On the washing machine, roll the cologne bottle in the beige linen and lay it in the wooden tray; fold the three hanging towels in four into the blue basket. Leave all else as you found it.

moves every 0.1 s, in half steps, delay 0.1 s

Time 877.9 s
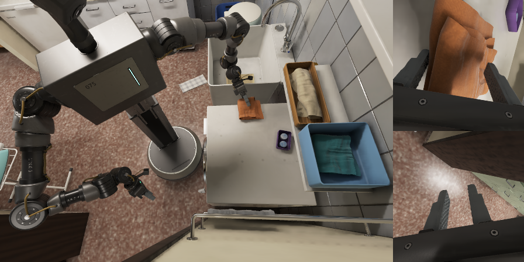C565 R415738267542583463563444446028e337655252 L553757406540559430499423436081e530655454

L499494512
L501494511500500500496
L501494511e505496496
L501494511500500500496
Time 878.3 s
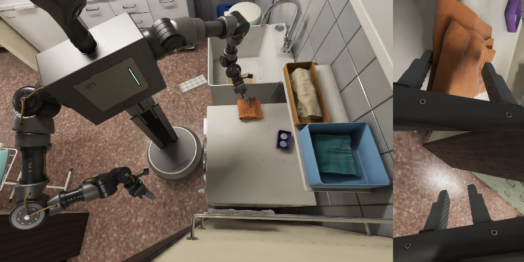C565 R415738267542583463563444446028e337655252 L553755408540559430499423436073e530654454

L502494508
L499496507500500500496
L500496504
L500498504500500500496
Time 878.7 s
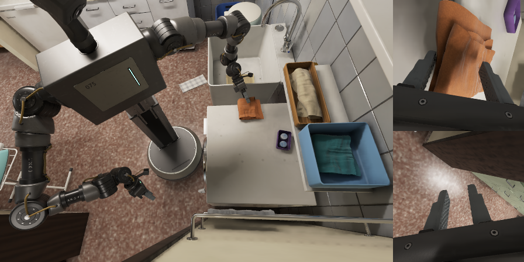C565 R415738267542583463563444446028e337655252 L553755410540559430499424436065e531653454

hold
L500500500500500500496
hold
L500500500500500500496
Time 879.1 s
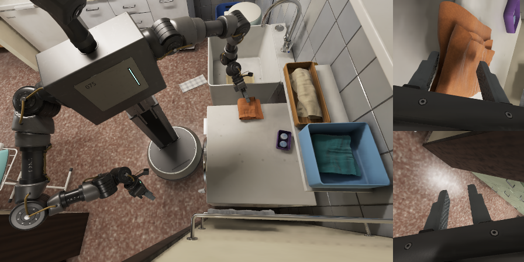C565 R415738267542583463563444446028e337655252 L553754410540559430499424436057e531653454

hold
L500500500500500500496
hold
L500498500500500500496
